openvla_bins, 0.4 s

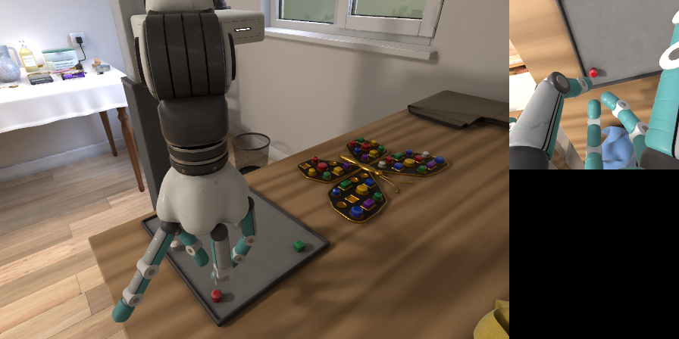R -54 120 392, 2 86 51, 87 24 -43, 19, tips 0 -17 147, 113 -36 129, 10 14 147, -10 14 147, -111 -36 131. Camera 385, -2 -86 -52

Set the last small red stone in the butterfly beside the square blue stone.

128 148 141 128 128 128 34 128 127 128 128 128 128 129 129 128 128 128 128 128 128 128
